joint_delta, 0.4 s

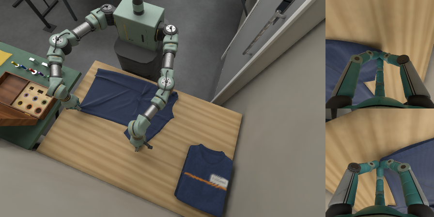R joints 96 23 -103 57 -111 96 49, 658 -211 848, 7 0 -100, -70 71 -5, 2, tips 0 -10 144, 8 5 143, -7 4 143. L joints 91 21 -89 37 -123 90 5, 741 277 863, 29 2 -96, 92 25 29, 3, tips 0 8 145, 9 -5 145, -9 -5 146. Torso joints 256. Base. Camera 777 414 1822, -32 -8 -94, -36 93 4

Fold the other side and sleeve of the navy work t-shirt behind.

R501499500497501502498498t500506497i494496497m507496496 L502500499500500503499499t500494501i502498501m498498501
